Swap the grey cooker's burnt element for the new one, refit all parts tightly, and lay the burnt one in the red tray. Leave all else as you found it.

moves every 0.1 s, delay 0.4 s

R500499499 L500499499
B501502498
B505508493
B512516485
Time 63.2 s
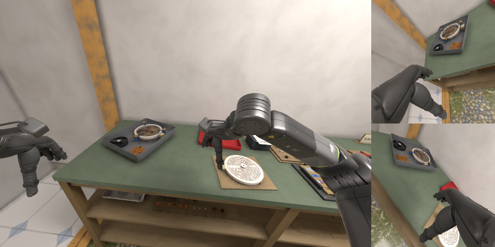C526 R528573338500600500471500596096t515488623i521606624m504606625r487607622l472604602e607558303 L414570310500600500529500404096t515512623i521394624m504394625r487393622l472396602e374558234 E483517

B518524477
B524532470
B528538464
B533544457
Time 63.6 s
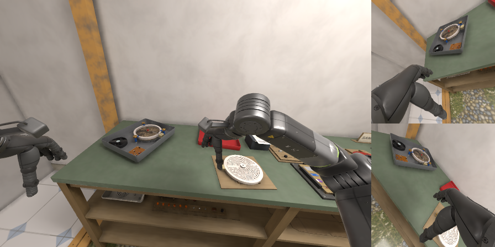C526 R528573338500600500471500596096t515488623i521606624m504606625r487607622l472604602e606558304 L413570310500600500529500404096t515512623i521394624m504394625r487393622l472396602e373559233 E483517

B537549453
B540553449
B542555446
B544557444
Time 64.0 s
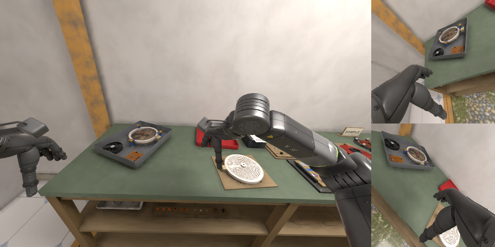C526 R528573338500600500471500596096t515488623i521606624m504606625r487607622l472604602e607558304 L413570310500600500529500404096t515512623i521394624m504394625r487393622l472396602e376559231 E483517

B545558444
B543556446
B542555447
B540551450
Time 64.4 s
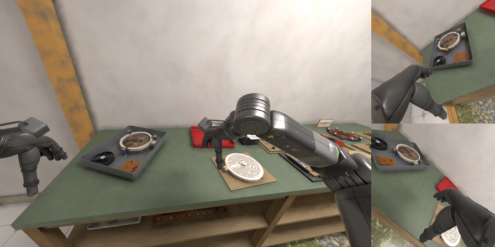C526 R528573338500600500471500596096t515488623i521606624m504606625r487607622l472604602e608558304 L413570310500600500529500404096t515512623i521394624m504394625r487393622l472396602e377559230 E483517

B537548453
B533544457
B528538463
B523531470
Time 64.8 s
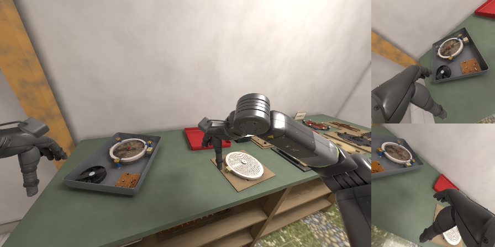C526 R528573338500600500471500596096t515488623i521606624m504606625r487607622l472604602e609558304 L414570310500600500529500404096t515512623i521394624m504394625r487393622l472396602e377558231 E483517

B517523478
B512516485
B506508492
R502499499
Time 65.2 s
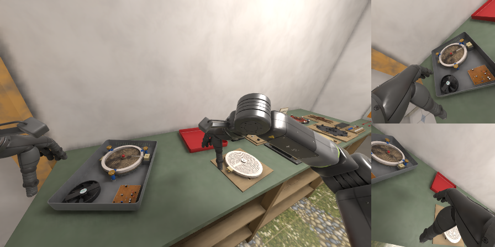C526 R529573337500600500471500596096t515488623i521606624m504606625r487607622l472604602e608558303 L414570310500600500529500404096t515512623i521394624m504394625r487393622l472396602e376558232 E483517

hold
hold
hold
hold
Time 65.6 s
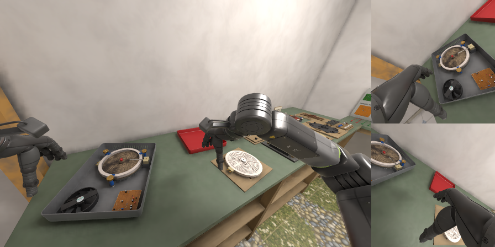C526 R529573337500600500471500596096t515488623i521606624m504606625r487607622l472604602e608558302 L414570309500600500529500404096t515512623i521394624m504394625r487393622l472396602e375558234 E483517

hold
hold
hold
hold
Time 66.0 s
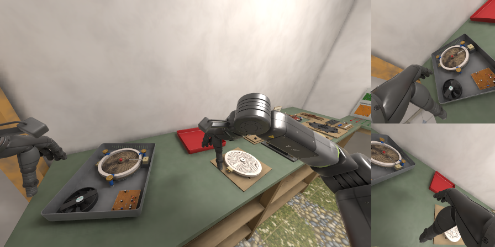C526 R528573338500600500471500596096t515488623i521606624m504606625r487607622l472604602e606558303 L413570310500600500529500404096t515512623i521394624m504394625r487393622l472396602e374558234 E483517

R500498499 L500498499
R500497499e498504504 L500497499e500504505
Re496508507 Le500508508
Re495512509 Le500512511
Re494512510 Le500512512
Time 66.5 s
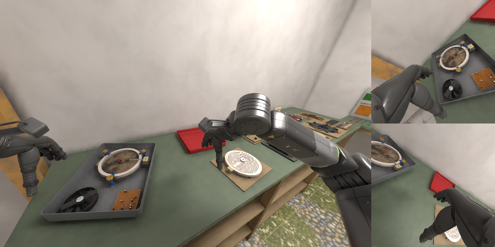C526 R528573338500600500471500596096t515488623i521606624m504606625r487607622l472604602e607558303 L414570310500600500529500404096t515512623i521394624m504394625r487393622l472396602e374558234 E483517

Re493514512 Le500513513
Re492514513 Le500514515
Re492514513 Le500514515
R501499499e492514512 Le501513515
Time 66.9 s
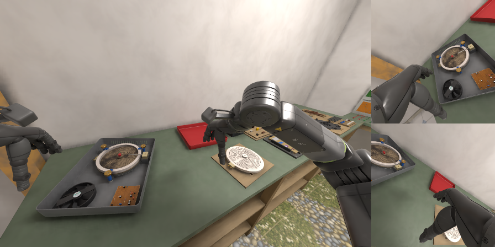C528 R529566334500600500471500596096t515488623i521606624m504606625r487607622l472604602e607554301 L415564306500600500529500404096t515512623i521394624m504394625r487393622l472396602e375555233 E483517

Re492512511 L500498499e501511513
Re493509509 L501500498e501510511
R500500499e495507507 Le501508509
Re497504504
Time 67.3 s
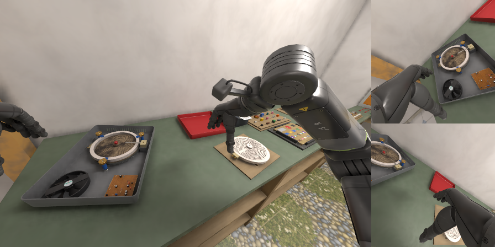C531 R532554326500600500472500596096t515488623i521606624m504606625r487607622l472604602e606547298 L417551299500600500528500404096t515512623i521394624m504394625r487393622l472396602e377548231 E483517

hold
hold
hold
L500501500
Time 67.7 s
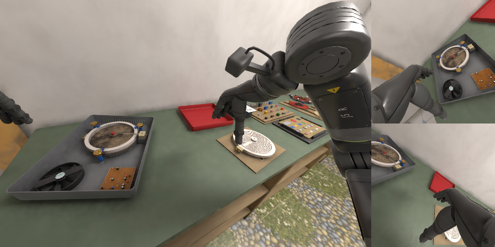C534 R534546321500600500472500596096t515488623i521606624m504606625r487607622l472604602e605543296 L419543294500600500528500404096t515512623i521394624m504394625r487393622l472396602e379544231 E483517

hold
E501502
E507515
E516534
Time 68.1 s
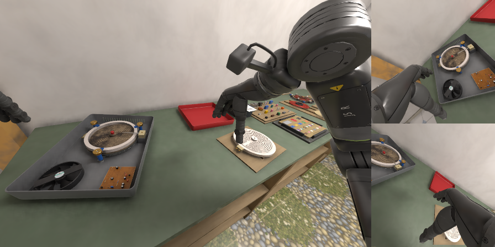C534 R534546321500600500472500596096t515488623i521606624m504606625r487607622l472604602e605543296 L419543294500600500528500404096t515512623i521394624m504394625r487393622l472396602e379544231 E483517

E522546
E519539
hold
hold
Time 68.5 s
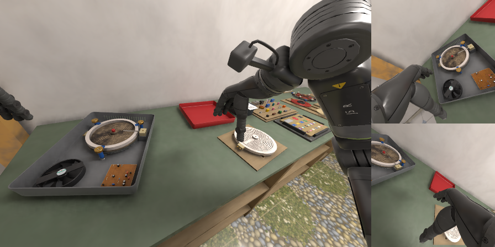C535 R535545321500600500473500596096t515488623i521606624m504606625r487607622l472604602e606543295 L420543295500600500527500404096t515512623i521394624m504394625r487393622l472396602e379544233 E484519

hold
hold
hold
hold
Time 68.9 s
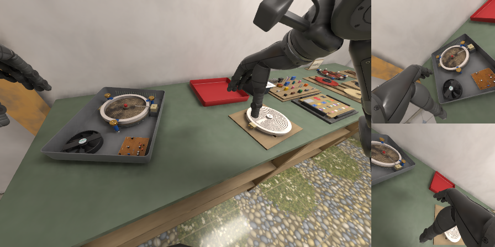C544 R541542320500600500480500598096t515488623i521606624m504606625r487607622l472604602e610540289 L424540302500600500520500402096t515512623i521394624m504394625r487393622l472396602e379541243 E488527

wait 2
R498501498499500502500
R496503496497499504500
R493505494495499507500
R491506492493499509500e505506497
R488508490491499512500e507506495
R486508488489499515500e508508494
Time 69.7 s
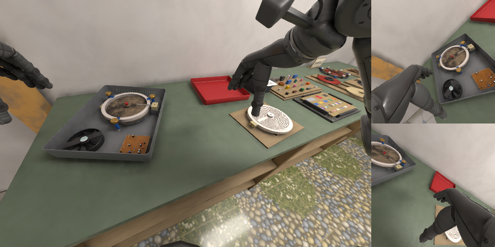C545 R541542320499600499480501598096t515488623i521606624m504606625r487607622l472604602e610540289 L425539303500600500520500402096t515512623i521394624m504394625r487393622l472396602e379540243 E488528

R484508485486500517500e509511494
R482505482483501520500e509511493
R480503479480501522500e510513492
R480499477478502524500e512515490
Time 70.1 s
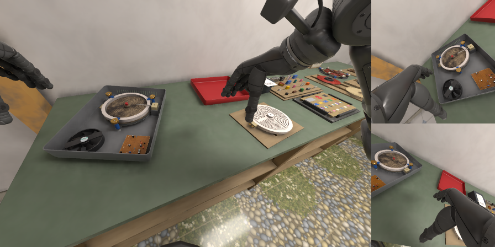C545 R536546316485598488478509597096t515488623i521606624m504606625r487607622l472604602e612542288 L425540303500600500520500402096t515512623i521394624m504394625r487393622l472396602e379540243 E488528

R481494476474504526500e511514489
R482487475470506527500e513514487
R484480477466508528500e514513485
R487473481463510529500e515513483
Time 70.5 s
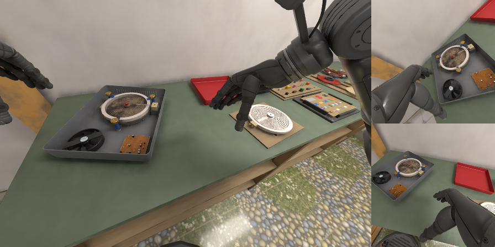C545 R527548308459584465474526593096t515488623i521606624m504606625r487607622l472604602e616547285 L425540303500600500520500402096t515512623i521394624m504394625r487393622l472396602e379541243 E488528

R491466487459511530500e516513481
R497461495455512530500e514511481
R503457505451514530500e514509479
R510457516448514530500e514508478
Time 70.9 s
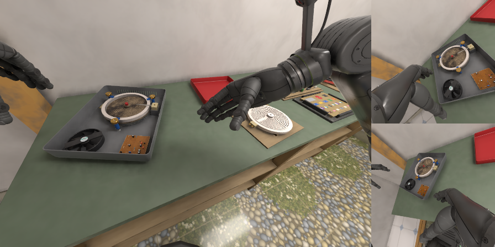C545 R520542298433549444468549581096t515488623i521606624m504606625r487607622l472604602e621552280 L425540303500600500520500402096t515512623i521394624m504394625r487393622l472396602e379541243 E488528

R516458526446514530500
R522462537444514530500
R527467546442514530500
R531474551442512531500
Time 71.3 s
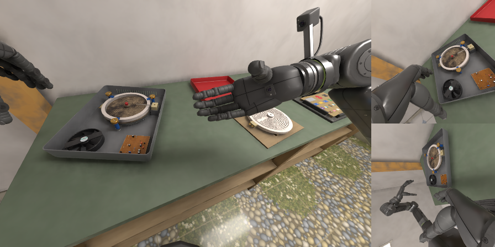C545 R518522297416472453451576542096t515488623i521606624m504606625r487607622l472604602e627556272 L425540303500600500520500402096t515512623i521394624m504394625r487393622l472396602e379541244 E488528

R532482554442511532500e505498491
R530489554443509533500e502497497
R525496552444506533500e498498505
R515501545446503533500
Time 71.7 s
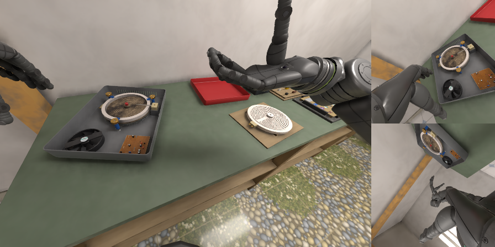C545 R526507313432427504427569501096t515488623i521606624m504606625r487607622l472604602e632558264 L425540303500600500520500402096t515512623i521394624m504394625r487393622l472396602e379541244 E488528

R504506538446501532500
R490510529447498529500e485493526
R479514520449496524500
R469519512450496520500
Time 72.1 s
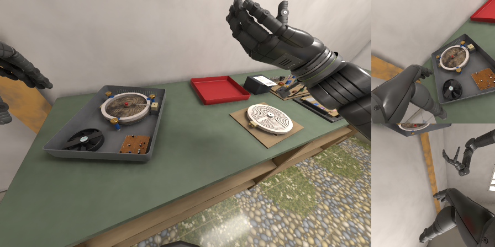C545 R539502337469436570405518474096t515488623i521606624m504606625r487607622l472604602e633556262 L425539303500600500520500402096t515512623i521394624m504394625r487393622l472396602e379540244 E488528

R465523504453497515500e477485531
R462528499454498511500e475483530
R463530497456500507500e472484530
R465530495459502504500e469486530
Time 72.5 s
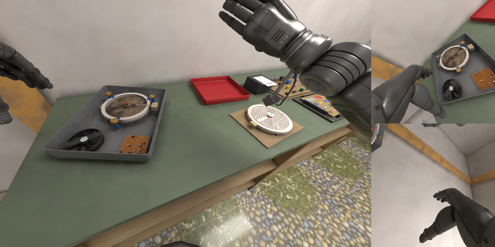C545 R537511353482501598411456485096t515488623i521606624m504606625r487607622l472604602e627554271 L425539303500600500520500402096t515512623i521394624m504394625r487393622l472396602e379540244 E488528

R467532494462505502500
R468531493465506500500
R471529492469507498500e464494525
R473527491471508497500e463497523
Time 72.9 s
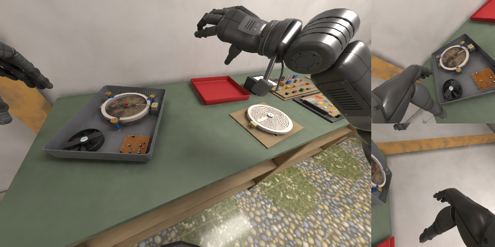C545 R522525352477557579419444517096t515488623i521606624m504606625r487607622l472604602e617548284 L425539303500600500520500402096t515512623i521394624m504394625r487393622l472396602e379540243 E488528

R476525490475508496500e465499520
R479522489478508496500e467499517
R482520489481507495500e470500514
R485515489484506495500e473499511
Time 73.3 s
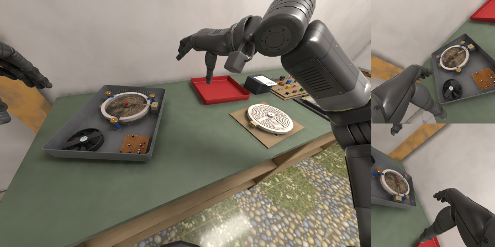C545 R509539348483588545421461547096t515488623i521606624m504606625r487607622l472604602e604544294 L425539302500600500520500402096t515512623i521394624m504394625r487393622l472396602e379540243 E488528

R487513489486506496500e476500509
R490510489489505496500e480500507
R492508491491504497500e484500505
R494505493494503497500e487500504
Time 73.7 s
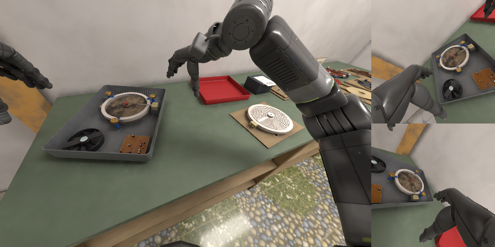C545 R501549343493598518425483564096t515488623i521606624m504606625r487607622l472604602e591543301 L425539302500600500520500402096t515512623i521394624m504394625r487393622l472396602e379540243 E488528

R497503495496502498500
hold
hold
hold
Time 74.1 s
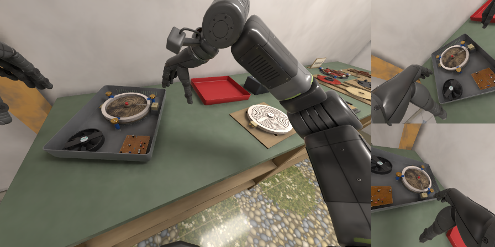C545 R497553339499600502430497571096t515488623i521606624m504606625r487607622l472604602e583543304 L425540303500600500520500402096t515512623i521394624m504394625r487393622l472396602e379540243 E488528

hold
hold
R501498499
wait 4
Li499500500m500507500r500502500
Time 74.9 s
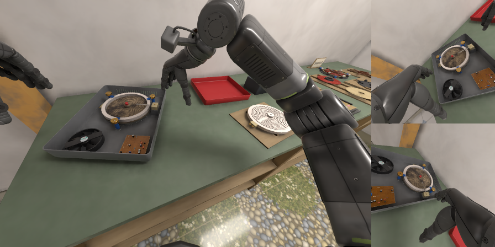C545 R497554338500600500430500572096t515488623i521606624m504606625r487607622l472604602e581543304 L425539302500600500520500402096t515512623i521394624m504394625r487393622l472396602e379540243 E488528

Li497500500m500533494r500520501l501508504
Li495500500m501555473r501551487l503537506
Li495500500m502550457r502562457l507561486
Lm502527461r502541448l506553460
Lr502514463l504526456
Lm500503492r501501487l500503474
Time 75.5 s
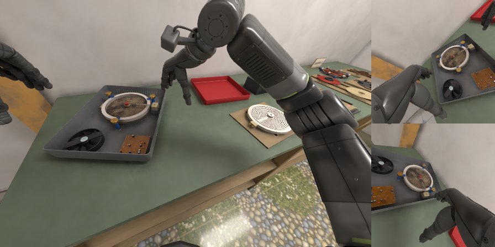C545 R497553338500600500430500572096t515488623i521606624m504606625r487607622l472604602e581543304 L425540302500600500520500402096t515512623i520394624m504406625r488399622l472397603e379540243 E488528

Lm500500495l500500492
Lr500500496l501500495
Rm500499500 Ll500500496
Ri498500500m500485500r500492501l500499501 Lm500500499r500500498l500499497
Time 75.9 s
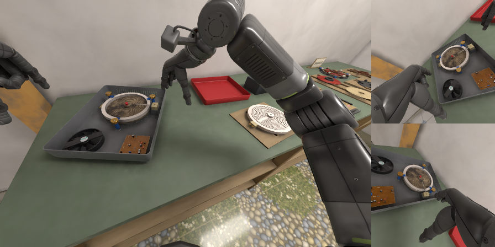C545 R497553338500600500430500572096t515488623i521606624m504606625r487607622l472604602e581543304 L425540302500600500520500402072t515512623i515395624m506456580r490460572l479462571e379540243 E488528

Ri496500500m500453485r500462496l502480507 Lr500500499
Ri495500500m501445465r502437471l505448498
Rm502459453r502447450l507438471
Ri498500500m502483465r502475452l505460452
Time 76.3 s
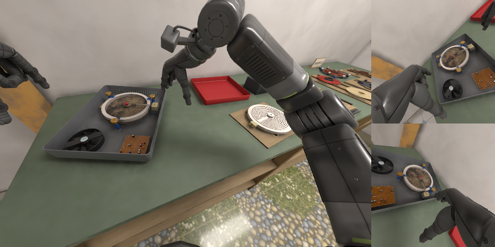C545 R497553338500600500430500572096t515488623i521606624m504606625r487607622l472604602e581543304 L425540302500600500520500402072t515512623i515395624m506456575r490460568l479462561e379540243 E488528

Rr501496474l502487464
Rl500500483
Rr500500498
Rm500500499r500500498l500501497
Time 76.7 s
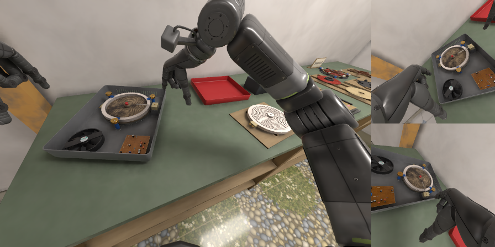C545 R497553338500600500430500572076t515488623i517605624m505553600r488552605l475564607e581543304 L425540302500600500520500402072t515512623i515395624m506456574r490460566l479461559e379540243 E488528

R500499498t500502500i500499500 L500499500500501500500t500498501i500506502
R490502489500502500500t500507502i500493502 L488499508500511500500t500493502i500513502e494500489
R477507478500505500500t500512501i500489501 L471499519500523500500t500488501i500516501e490504482
R464511468500507500500t500515501i500485501 L455498528500534500500t500487501i500512500
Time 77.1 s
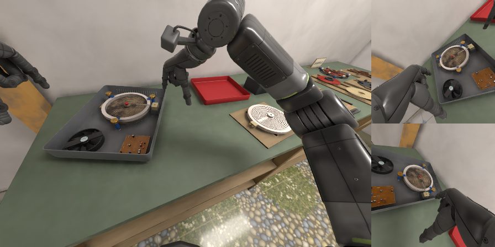C545 R497553338500600500430500572072t515488623i515605624m506543575r490540568l478538562e581543304 L425540302500600500520500402072t515512623i515395624m506456574r490460566l479461559e379540243 E488528

R457512463500509500500i500488500 L448499533500541500500i500509500
R458514464500509500500t500510500i500488500 L450500533501540500500i500511500
R463512468500508500500t500511500i500488500 L457500530501536500500i500511500
R467510469500507500500t500512500i500490500 L462501527501533501500t500498498i500504500
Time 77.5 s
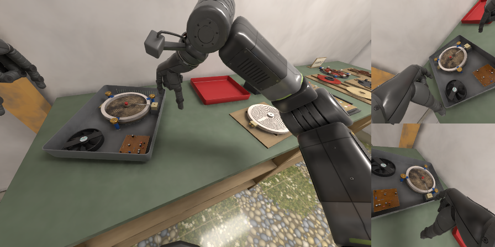C545 R492555334500600500433500574062t515494625i515598625m506543574r490540566l478539560e578543305 L419539306500600499505499400059t515506625i515408626m506456574r490460566l479461559e377541239 E488528

R464511467500507500500i500495500e460492499 L470511521501527501500t500493499i500503500
R458513462500508500500t500502500i500498500e455482495 L476524515501520501500t500490500
R453515459500509500500t500502500e448483491 L485535508501512501500t500489500
R454515459500510501500t500503499i500493499l501500499e446486487 L494539503i501510498m500500499
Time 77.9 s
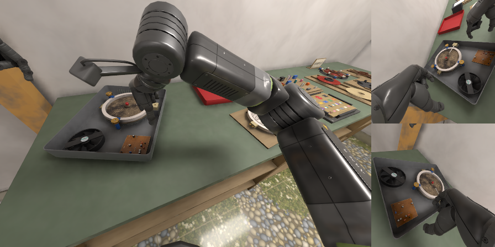C545 R475561319500600500443500582035t515512625i515580625m506543574r490540566l478539560e564542307 L398540321501600499448499414042t515496625i515422626m506456574r490460566l479461559e380543243 E488528

R464517467500508501500t500501500i500499500l501500500e457485486 L500539499t500501500i500501500m500500501
R478519478500505500500e475481488 L502536499t500498500m500500501
R490514490e489487493 L502524499
R497506497500501501500 L502510500
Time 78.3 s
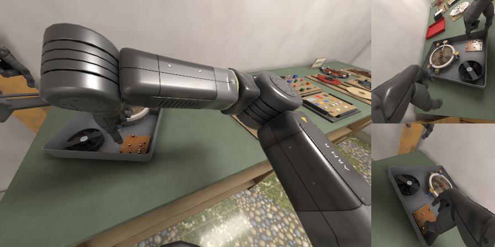C545 R460566305501600500451500587028t515517625i516576626m506543574r490540566l478539560e546536305 L389548326500600499429500429032t515487625i515424626m506456574r490460566l479461559e384543250 E488528

Li500499500
L502498499
hold
R501503499
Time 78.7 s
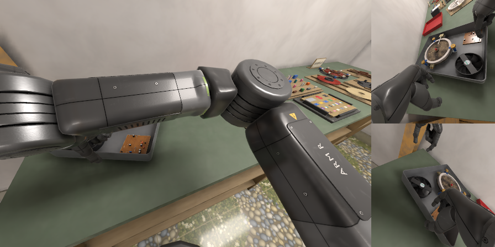C545 R448574296501600500458500591027t515518625i516575625m506543574r490540566l479539560e534530300 L389563326500600500429500430027t515483625i515425626m506456575r490460566l479461559e381552246 E488528

R502513499e499498499
R502520495e498496498
R502517486e495496497
R501509475
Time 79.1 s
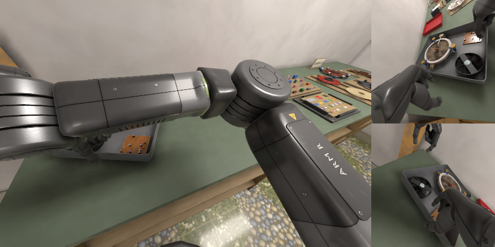C545 R448574296500600500459500591027t515518625i516575625m506543574r490540566l479539560e534530300 L389564326500600500429500430027t515482625i515424626m506456575r490460566l479461559e380552246 E488528

R500503467
R500501461
R499501456i503483500e482496491
R499501457i504479500e481486486
